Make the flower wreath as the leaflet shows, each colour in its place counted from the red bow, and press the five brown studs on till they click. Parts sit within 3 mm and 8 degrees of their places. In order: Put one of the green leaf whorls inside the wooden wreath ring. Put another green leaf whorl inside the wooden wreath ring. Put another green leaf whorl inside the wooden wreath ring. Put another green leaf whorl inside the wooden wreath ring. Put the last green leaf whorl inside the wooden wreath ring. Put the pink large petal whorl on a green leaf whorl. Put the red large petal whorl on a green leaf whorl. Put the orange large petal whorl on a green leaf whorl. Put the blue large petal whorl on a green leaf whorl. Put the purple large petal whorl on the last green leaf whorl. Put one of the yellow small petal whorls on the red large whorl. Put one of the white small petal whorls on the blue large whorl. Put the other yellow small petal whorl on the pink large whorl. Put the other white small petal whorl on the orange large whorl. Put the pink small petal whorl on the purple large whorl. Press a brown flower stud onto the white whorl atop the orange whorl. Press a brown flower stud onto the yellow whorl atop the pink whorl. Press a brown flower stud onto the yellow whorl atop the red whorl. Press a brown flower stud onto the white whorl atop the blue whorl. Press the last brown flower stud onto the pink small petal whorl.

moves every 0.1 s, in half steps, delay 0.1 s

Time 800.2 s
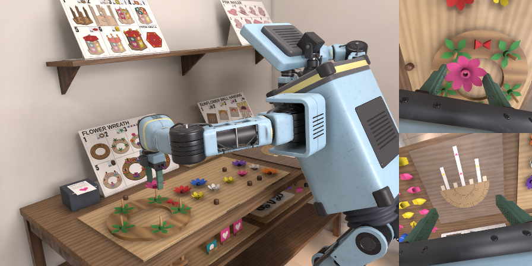C515 R607586681500600500430500428110e682529663 L451629544500600500557500418068e487571474

hold
L499502508
L498502519
L498504525
L497506527
L498510525
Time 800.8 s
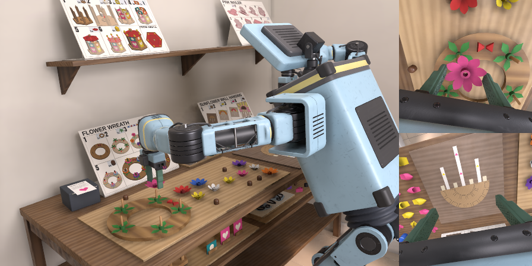C515 R607586681500600500430500428110e682529663 L451630548500600500557500418068e485572478

L499510522
L500510515
L499510508
L498510504
L499510502
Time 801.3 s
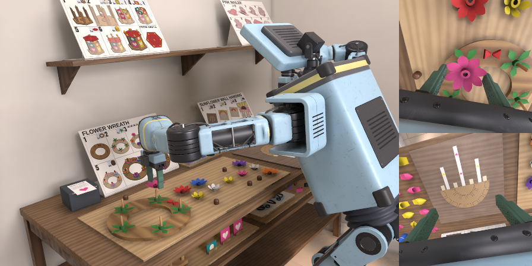C515 R607586681500600500430500428110e682529663 L450632552500600500557500418068e484573482

L500512500
L500516500
L500522500
L500528500e498500504
L500530500
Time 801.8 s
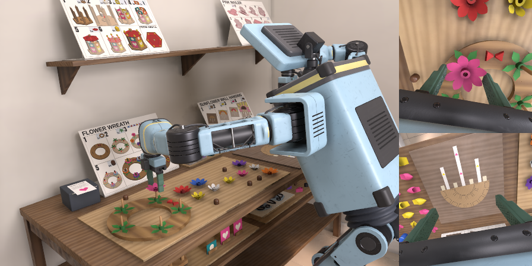C515 R607586681500600500430500428110e682529663 L450637552500600500557500418068e484574482

L500526500
L500522500
L500514500
L500506500
hold
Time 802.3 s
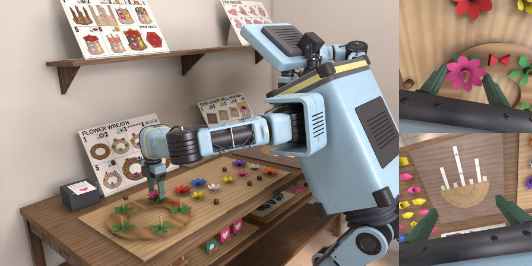C515 R607586681500600500430500428110e682529663 L450643552500600500557500418068e484575483

hold
L500500500500500500514
L500500500500500500510
hold
hold
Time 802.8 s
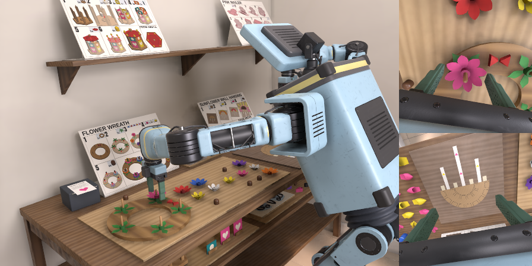C515 R607586681500600500430500428110e682529663 L450643552500600500557500418078e484575483

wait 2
L500484500
L502464501
L508438508
L519426517500502500503
L544454540
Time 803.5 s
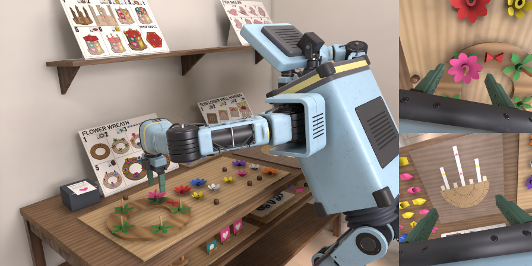C515 R607586681500600500430500428110e682529663 L451633553500600501557501418079e484573482

L567500562498502499500
L574534571498504499500
L570546565e490512548
L557552550500502500500
L541548537500504500500
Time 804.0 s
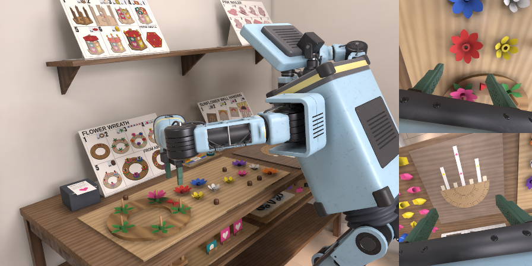C515 R607586681500600500430500428110e682529663 L470638569500600500555500416081e481574493

L525538522
L514522513
L507512505
hold
hold
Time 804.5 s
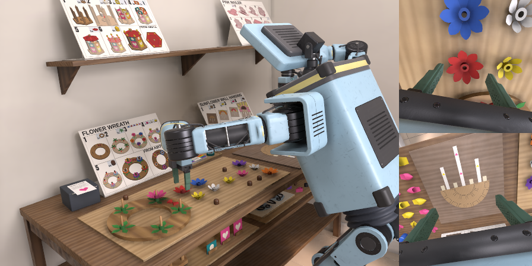C515 R607586681500600500430500428110e682529663 L474644573500600499554500416081e481577497

hold
L499504502
L500510504
L500520504
L499524502
L500520500
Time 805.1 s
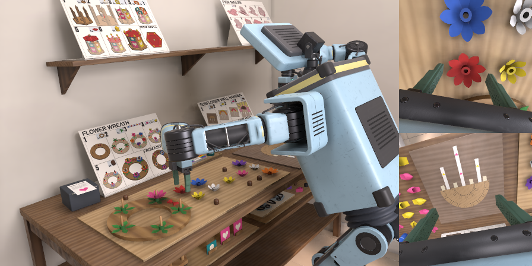C515 R607586681500600500430500428110e682529663 L473647574500600499554500416081e481578498

L501512498
L500506500
L500502500
hold
L500498500502502501475
hold
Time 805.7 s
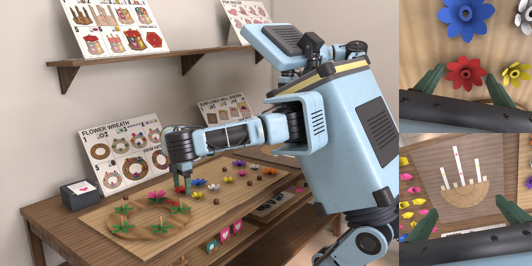C515 R607586681500600500430500428110e682529663 L474649574500600500554500416081e481579498

L500500500500500500500
hold
hold
hold
L500486500
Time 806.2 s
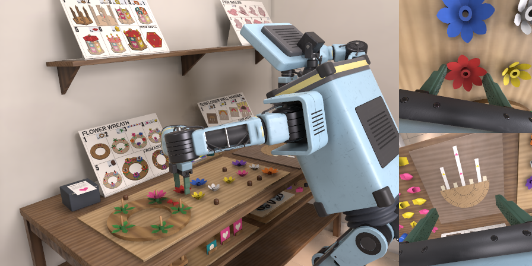C515 R607586681500600500430500428110e682529663 L474649574500600500553500415068e481579498

L499470497
L494448482
L489438460500502500500
L478446434500504500500
L472466412499504497500
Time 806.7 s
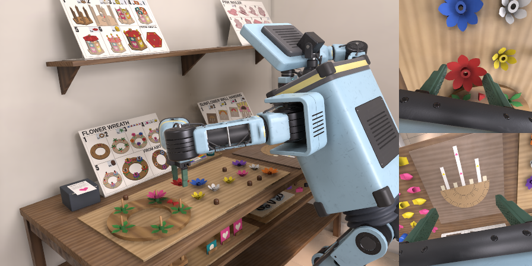C515 R607586681500600500430500428110e682529663 L471637565499600500552501415068e482574489

L468478401499504497500
L467482399500504500500
L467486399500504500500
L469488400500504500500
L467488399
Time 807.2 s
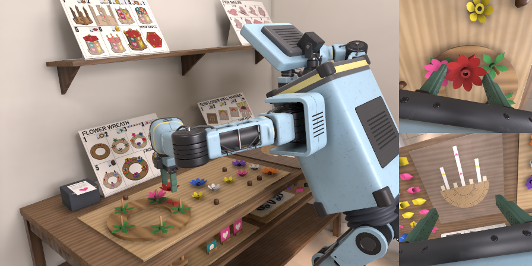C515 R607586681500600500430500428110e682529663 L463632541500600501549500413068e488572470

L467490399497504501500
L468492401498504499500
L470492407500504500500
L476494420500504500500
L480496435500504500500
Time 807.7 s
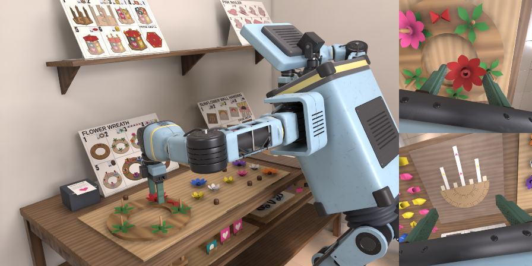C515 R607586681500600500430500428110e682529663 L454630513500600501545500411068e501570451

L486498457
L491498475497502501500
L496498489
L499500497500500500500
L500500500
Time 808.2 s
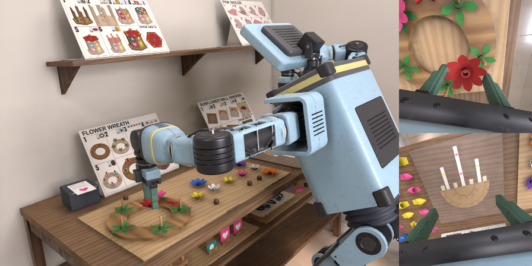C515 R607586681500600500430500428110e682529663 L452629507500600500544500410068e503569449

hold
L501500498
L508500492
L514502487
Re500500500 L522504479e522504479
L526506474
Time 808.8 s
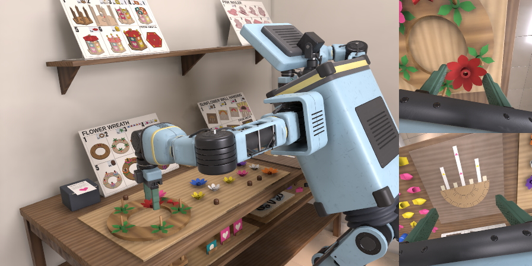C515 R607586681500600500430500428110e682529663 L454629505500600500544500410068e506569446

L525508478
L519512480
L513510486
L508510492
L504510495
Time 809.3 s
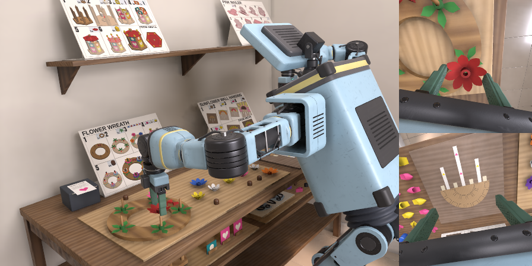C515 R607586681500600500430500428110e682529663 L459632500500600500544500410068e511570442

L501510498
L500512500
L500516500
L500522500
L500528500
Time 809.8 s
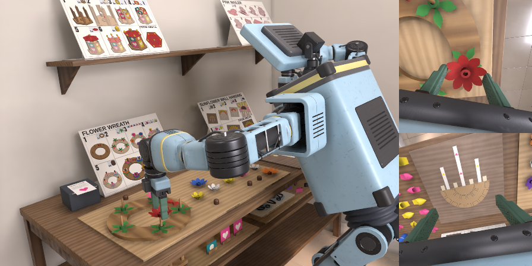C515 R607586681500600500430500428110e682529663 L459635499500600500544500410068e511570442

L500530500
L500526500
L500520500
L500514500
hold
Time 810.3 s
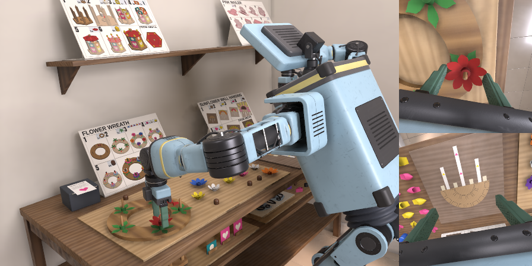C515 R607586681500600500430500428110e682529663 L459642499500600500544500410068e510570443

L500502500
hold
hold
L500500500500500500514
L500500500500500500510
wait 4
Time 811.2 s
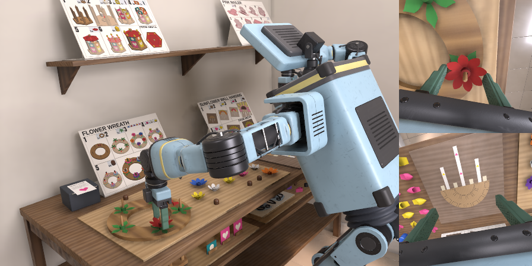C515 R607586681500600500430500428110e682529663 L459643499500600500544500410078e510570443

hold
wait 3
L500484500
L502464501
L506438507500502500500
L515424520500506500503
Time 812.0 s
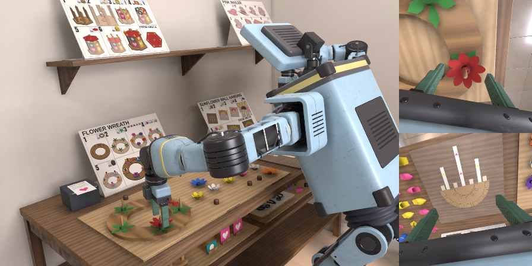C515 R607586681500600500430500428110e682529663 L460638500500600500544500410078e511569442

L538442544500508500500e494504504
L559472571500508500500e481508514
L568496584498508499500
L572506585498510499500
L575512584501510498500
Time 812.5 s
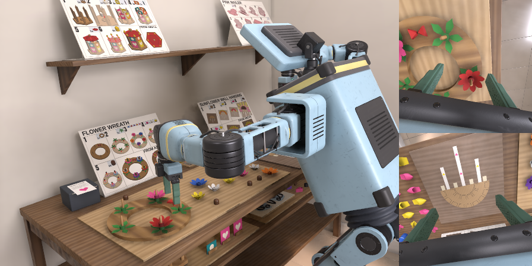C515 R607586681500600500430500428110e682529663 L473628515499600499537500407081e506570446

L575512584503510499500
L575512584501508498500
L575512584501508498500
L576512583500510500500
L576512581500510500500e448504586
